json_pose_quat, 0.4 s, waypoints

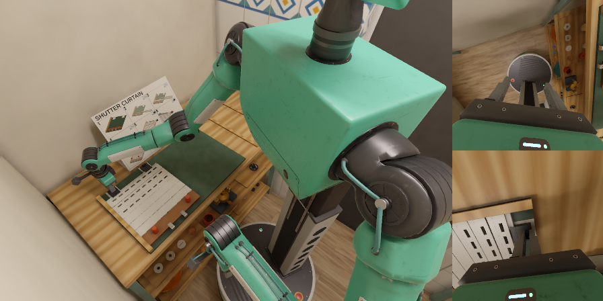R 613 -444 35, 0 0 -100, 44 -90 0, 9. L 303 81 167, 0 0 -100, 0 -100 0, 74. Base. Camera 400 317 980, -27 -60 -75, -91 41 0
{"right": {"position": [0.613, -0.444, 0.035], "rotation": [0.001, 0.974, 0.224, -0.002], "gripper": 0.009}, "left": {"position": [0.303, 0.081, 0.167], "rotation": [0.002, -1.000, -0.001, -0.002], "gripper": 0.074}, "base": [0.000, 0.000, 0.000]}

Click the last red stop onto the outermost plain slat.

{"right": {"rotation": [-0.002, 0.974, 0.226, -0.003], "gripper": 0.030}, "left": {"rotation": [0.000, -1.000, 0.000, 0.000]}}
